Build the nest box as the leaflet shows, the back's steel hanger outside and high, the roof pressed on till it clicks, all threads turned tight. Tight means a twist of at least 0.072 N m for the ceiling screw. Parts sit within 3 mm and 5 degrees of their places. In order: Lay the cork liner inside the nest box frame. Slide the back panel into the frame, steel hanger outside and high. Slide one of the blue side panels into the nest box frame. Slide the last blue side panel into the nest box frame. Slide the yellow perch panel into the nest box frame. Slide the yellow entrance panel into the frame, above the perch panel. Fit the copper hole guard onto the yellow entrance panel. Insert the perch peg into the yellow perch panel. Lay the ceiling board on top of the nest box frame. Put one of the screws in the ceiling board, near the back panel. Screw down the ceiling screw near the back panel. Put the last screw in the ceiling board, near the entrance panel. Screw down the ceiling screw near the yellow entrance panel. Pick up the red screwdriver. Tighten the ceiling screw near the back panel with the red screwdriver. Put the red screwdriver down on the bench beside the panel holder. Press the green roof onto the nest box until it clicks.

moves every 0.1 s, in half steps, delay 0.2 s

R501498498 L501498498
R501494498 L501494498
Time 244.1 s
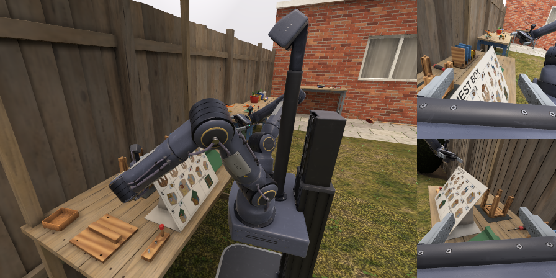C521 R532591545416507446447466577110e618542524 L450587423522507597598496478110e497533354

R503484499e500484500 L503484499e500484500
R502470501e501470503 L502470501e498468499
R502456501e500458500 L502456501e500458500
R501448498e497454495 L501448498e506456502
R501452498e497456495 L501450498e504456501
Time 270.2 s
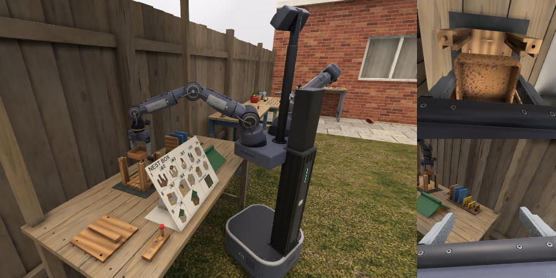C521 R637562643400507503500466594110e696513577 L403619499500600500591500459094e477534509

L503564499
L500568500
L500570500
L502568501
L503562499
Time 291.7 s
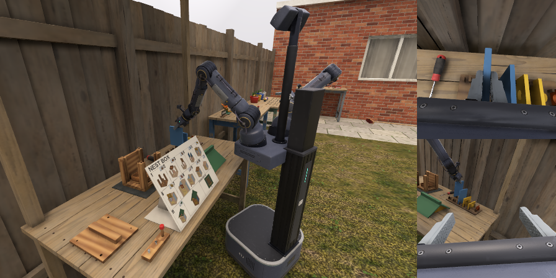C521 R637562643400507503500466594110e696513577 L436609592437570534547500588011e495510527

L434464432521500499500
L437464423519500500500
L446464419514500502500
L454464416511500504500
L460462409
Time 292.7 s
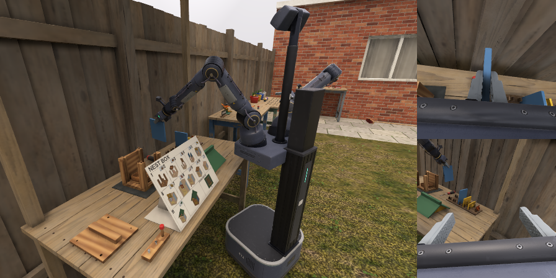C521 R637562643400507503500466594110e696513577 L412587551436560547547483587011e503506490

L496476398489496501500
L500480397485496499500
L505482401484494497500
L508484410484494497500
L509488427486494498500
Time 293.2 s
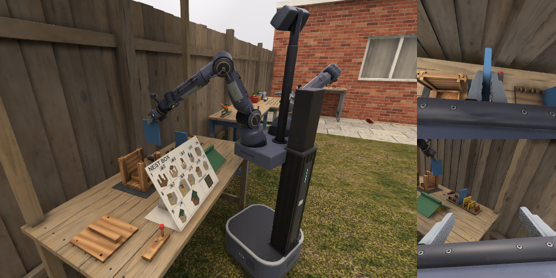C521 R637562643400507503500466594110e696513577 L411581523434565538544493589011e513501485

L507492447490496499500
L504496474494498498500
hold
L500498500
hold
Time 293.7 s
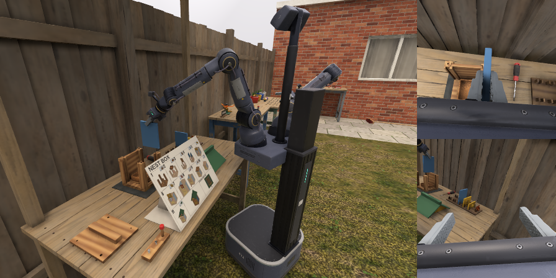C521 R637562643400507503500466594110e696513577 L413579509435570529541500591011e518497488

hold
hold
L501500503
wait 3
L485506508
L470514515
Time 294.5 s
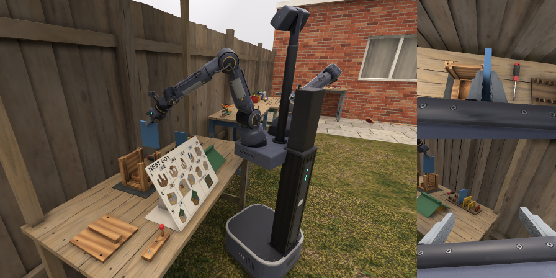C521 R637562643400507503500466594110e696513577 L413579509435570529541500591011e518497488

L469520517
L478518510e475518488
L491516503501500503500e485514487
L498514499e492510491
L502512501e494508494
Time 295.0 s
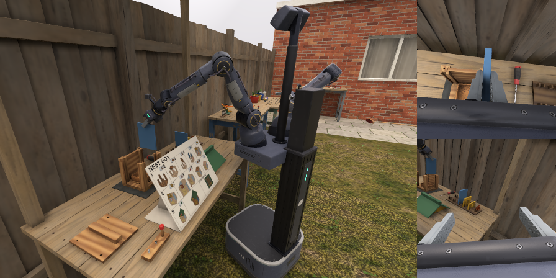C521 R637562643400507503500466594110e696513577 L407583512435570529541500591011e512501486

L502512501
L500514500
L501512498
L501508498
hold
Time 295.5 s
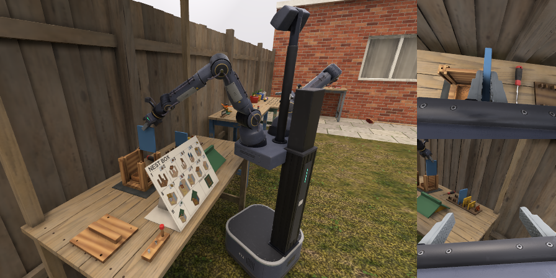C521 R637562643400507503500466594110e696513577 L407587512434569530541500591011e510503484

hold
L499498502500500500500
hold
hold
L500522500
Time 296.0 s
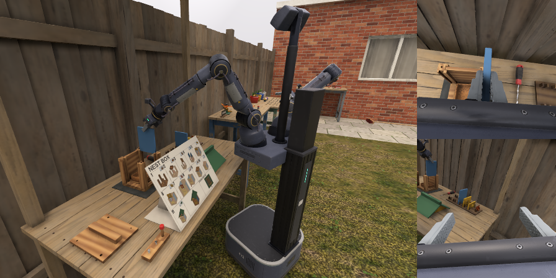C521 R637562643400507503500466594110e696513577 L407588512435570530541500591011e509504484

L500548500
L500566500
L500572500
L500572500
L500572500
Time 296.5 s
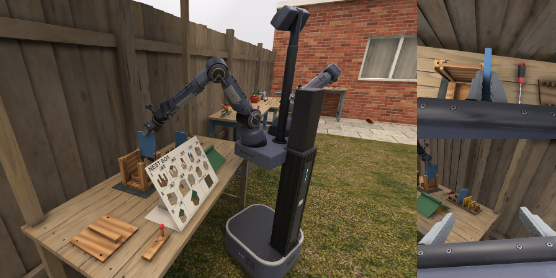C521 R637562643400507503500466594110e696513577 L407597512434569530541500591011e505508481

L500568500
L502564501
L502550501
L501534498
L501522498
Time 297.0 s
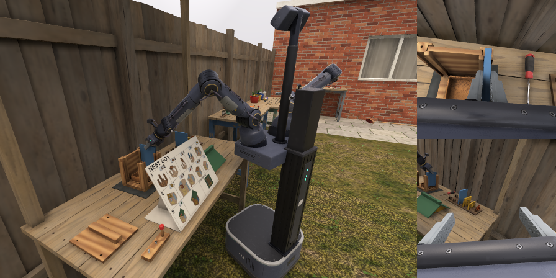C521 R637562643400507503500466594110e696513577 L407617512434569530541500591011e497522472

L502520501500500500524
L502512501
hold
hold
hold
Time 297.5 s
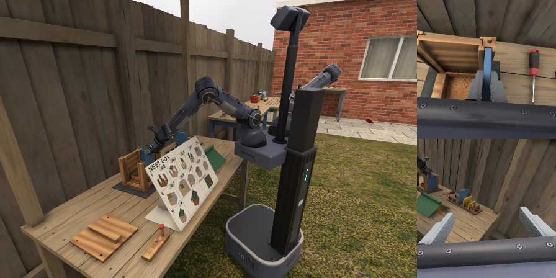C521 R637562643400507503500466594110e696513577 L407624512434569530541500591012e494528469

hold
hold
hold
L500474500
L501448503
L510428516
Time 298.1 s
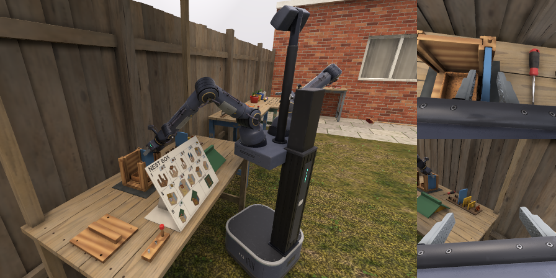C521 R637562643400507503500466594110e696513577 L407624512434569530541500591035e494528469

L518426535
L531442561501502503500
L540464583
L544480592501502503500
L544486596e502472553
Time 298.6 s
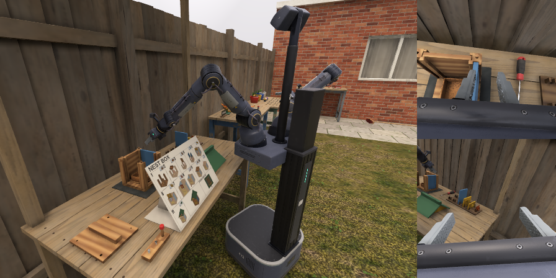C521 R637562643400507503500466594110e695513577 L410608520434569531542500591035e501514478

L545490593501502503500e498476556
L547492595e496482551
L545496595501502503500
L547498595
L546500591499502502500
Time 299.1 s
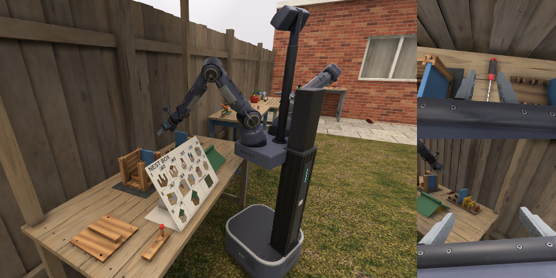C521 R637562643400507503500466594110e696513577 L422604546433567532543500590035e501507492

L545500595501502503500
L545504595
L545504593501502503500
L547506595501504503500
L545510593
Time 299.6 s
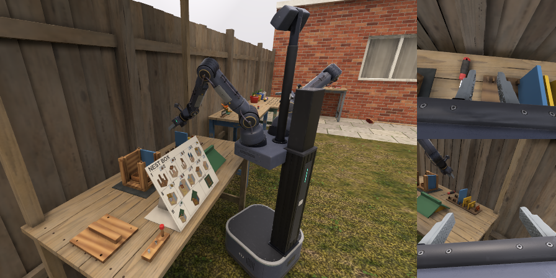C521 R637562643400507503500466594110e696513577 L435604572432565533544500590035e496508505

L543518588501502503500
L540522578
L528522557
L520522540502502501500
L509512518
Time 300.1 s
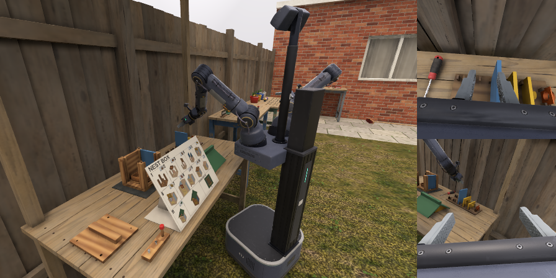C521 R637562643400507503500466594110e696513577 L446608597431564535546501589035e488516521

L503502503
hold
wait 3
L499498496
hold
hold
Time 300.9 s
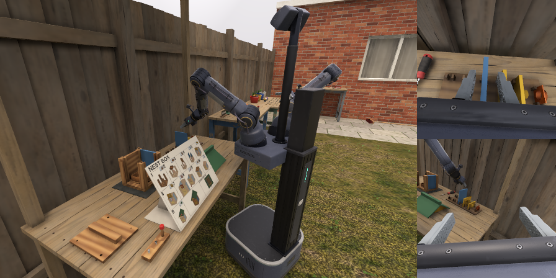C521 R637562643400507503500466594110e696513577 L449611603431563536547500588035e486519526

L501500496
hold
L499502497
L493514502
L487528506
L483536507
L483538507
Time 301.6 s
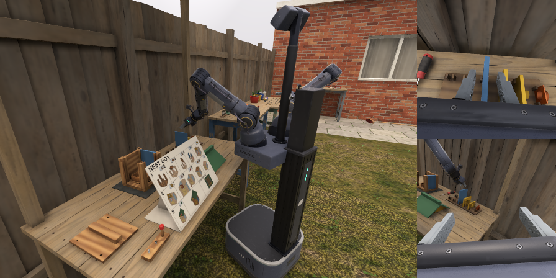C521 R637562643400507503500466594110e696513577 L448613603432563536547500588035e486521526

L485538506502500501500
L488534505
L493526502
L498520499
L501510498
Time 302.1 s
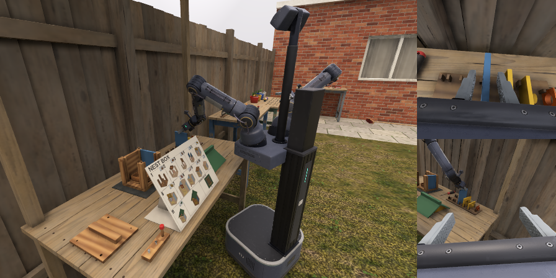C521 R637562643400507503500466594110e696513577 L444623605431563537547500588035e481530530

hold
hold
L501498496500500500465
hold
L501498498
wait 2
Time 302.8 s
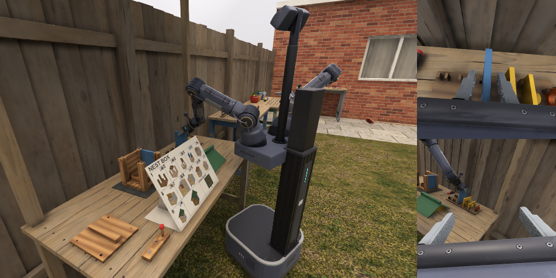C521 R637562643400507503500466594110e696513577 L444626605431563537547500588035e479532531

hold
hold
hold
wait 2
L501478498
L501456498
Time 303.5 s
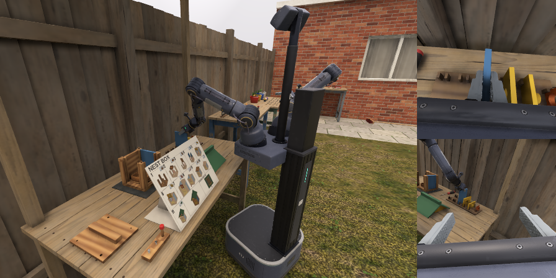C521 R637562643400507503500466594110e696513577 L444626605431563536547500588011e480532531

L501442498
L501436498
L498422499
L490410497
L466412489
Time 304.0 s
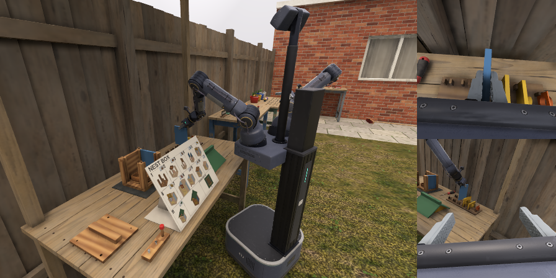C521 R637562643400507503500466594110e696513577 L444613605431563536547500588011e484523528

L441420481
L428428470500498500500
L427436459
L429440447501498503500
L432446438
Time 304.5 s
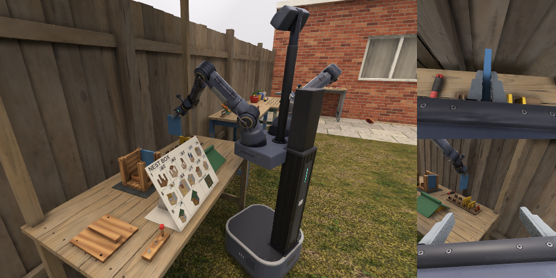C521 R637562643400507503500466594110e696513577 L430591600432563536546500589011e493511520

L438452427
L444460421500498500500e513492454
L448466416
L450472408
L457478406
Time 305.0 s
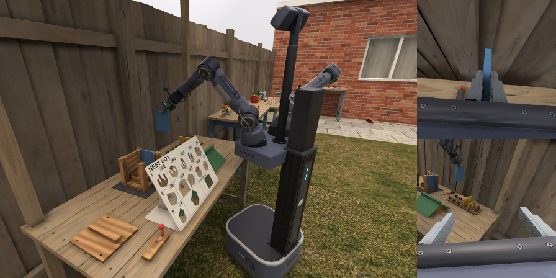C521 R637562643400507503500466594110e696513577 L413579582431563535545499589011e498506508

L461482401499498502500
L467484401
L470488398
L475494397498498499500
L478498394
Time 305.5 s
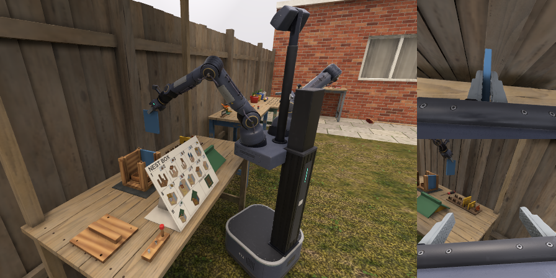C521 R637562643400507503500466594110e695513577 L402574555430562534544500590011e501506495

L482500393
L487500393
L490502394500498500500
L492504394
L497508392
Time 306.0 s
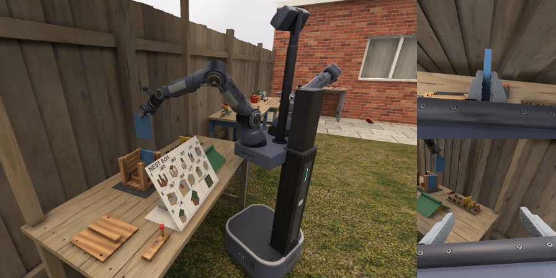C521 R637562643400507503500466594110e696513577 L397573527430563533543500590011e505511477

L500508397
L504510396500498500500
L506512397
L510512404e526548441
L510512411500498500500e526548447
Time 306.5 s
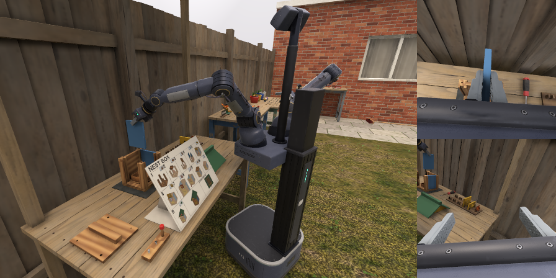C521 R637562643400507503500466594110e695513577 L397576497429563532542500591011e511520459

L510510430e522534465
L508506450
L506502477
hold
hold
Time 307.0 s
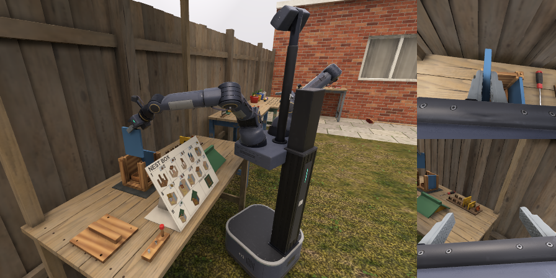C521 R637562643400507503500466594110e695513577 L400579478429563532541500591011e517531448

hold
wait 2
L501498503
L501498504
hold
hold
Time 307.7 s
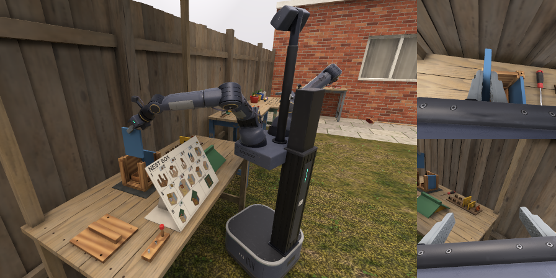C521 R637562643400507503500466594110e695513577 L400579478429563532541500591011e518531447

hold
L484506510
L469514517
L467518519
L475518513
L487516506
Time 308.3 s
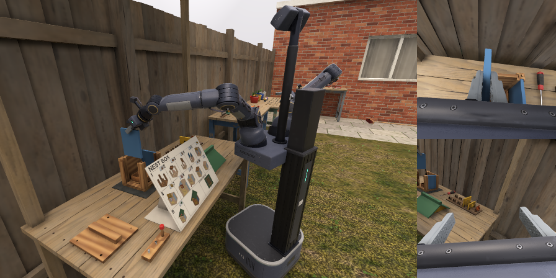C521 R637562643400507503500466594110e695513577 L396580480429563532541500591011e514533448

L497514501
L502514501
L502514501
L502514501
L502512501
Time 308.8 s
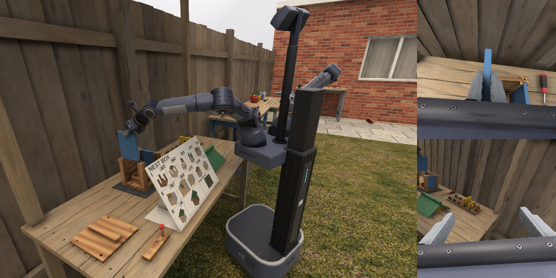C521 R637562643400507503500466594110e695513577 L393585482429563532541500591011e510536449

L502512501
hold
hold
hold
hold
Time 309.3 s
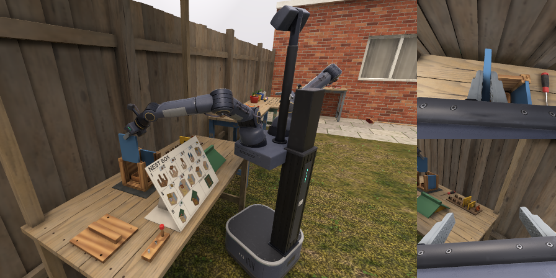C521 R637562643400507503500466594110e695513577 L393588482429563532541500591011e510537449

hold
L501496498
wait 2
L502498501
hold
L502502501
L502524501
L502548501
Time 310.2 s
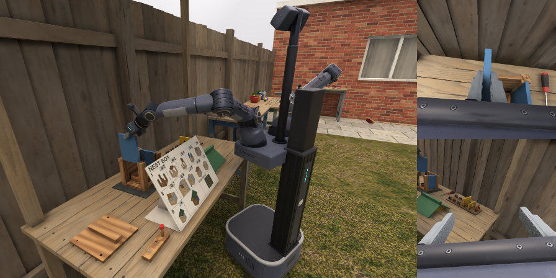C521 R637562643400507503500466594110e695513577 L393588481429563532541500591011e510537449

L499564502
L499568502
L502572501
L502572501
L502570501e489536496
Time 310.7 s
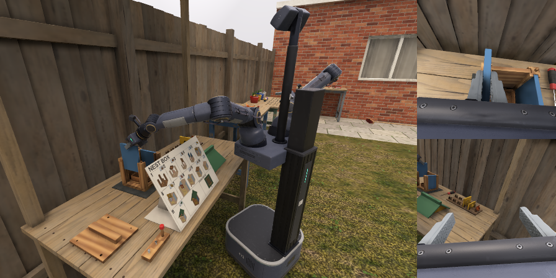C521 R637562643400507503500466594110e695513577 L393603481429563532541500591012e508544447

L500562500e490536497
L502548501e492530498
L502534501e496520499
L502524501e496518499
L500518500500500500524e498514499
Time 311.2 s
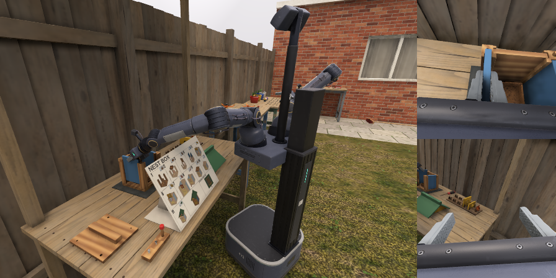C521 R637562643400507503500466594110e696513577 L393620481429563532541500591011e505554445

L500510500e497504501
hold
hold
hold
hold
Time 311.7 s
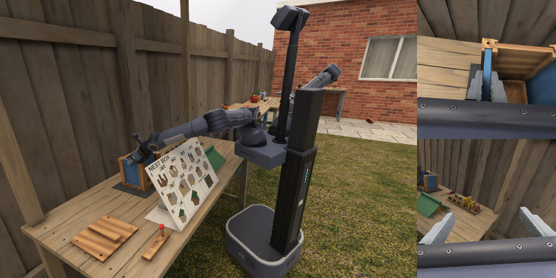C521 R637562643400507503500466594110e696513577 L393624481429563532541500591020e505557445

hold
hold
L502474501
L503448505
L510434520499500497500
L518432542497502495500
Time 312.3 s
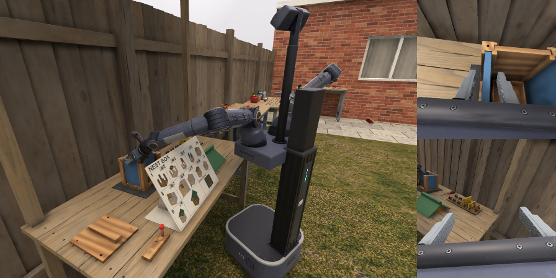C521 R637562643400507503500466594110e696513577 L393620481429563532541500591035e505556446

L529450566495502490500
L539470588494502485500
L542484598492502485500
L542492596492500487500
L542496596494500487500
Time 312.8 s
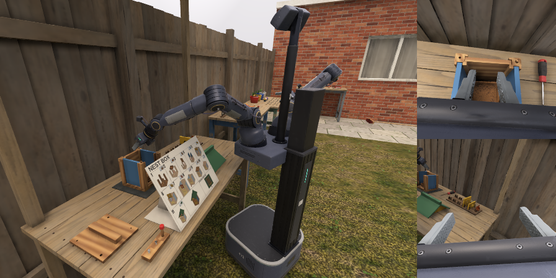C521 R637562643400507503500466594110e696513577 L400607498435570530542500591035e504534454

L544496596494502485497
L545498595492502485500
L543500594492502485500
L542502596494500485500e485472571
L543504594494500485500e485480567
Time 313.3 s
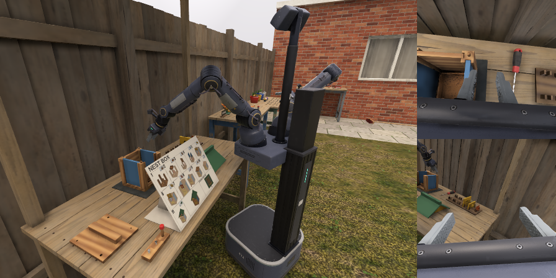C521 R637562643400507503500466594110e696513577 L411607525446580525543501590032e500516476

L542504596494502485500
L543506594494502485500
L543508594492502487500
L544508596492502487500
L543508594494502485500
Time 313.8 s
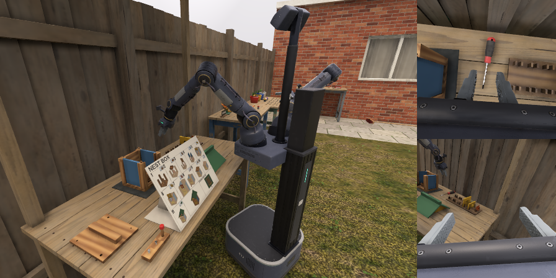C521 R637562643400507503500466594110e696513577 L423608551457588521544500590032e495512493

L544510596494502485500
L544512596494500485500
L544512596494500485500
L545514595492502485500
L545518595492502487500
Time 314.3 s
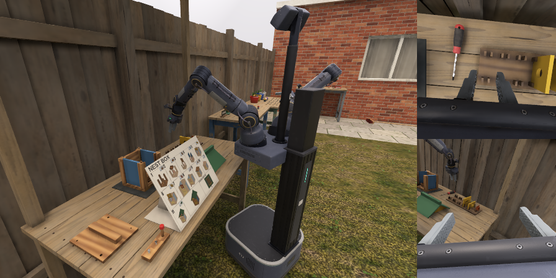C521 R637562643400507503500466594110e696513577 L434611578470594515545500590032e487517508

L542520591494502487500
L544522592494502485500
L542524590494502487500
L542528590494500487500
L543534588494500487500
